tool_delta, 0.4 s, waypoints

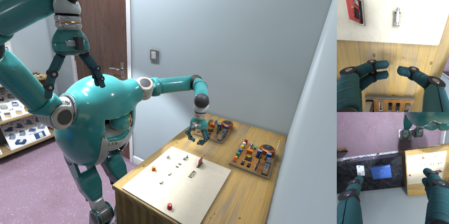R -241 174 542, 0 100 0, 61 0 79, 126, tips 0 -75 146, 12 74 147, -12 74 147. L 177 571 928, -1 100 -1, -84 0 54, 16, tips 0 17 129, 12 -16 130, -12 -16 130. Base. Camera 624, 2 40 92, 100 -5 0

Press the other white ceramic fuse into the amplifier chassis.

R500500502500500500500 L595502507501499501499t500500500i500500500m500501500 B500500500
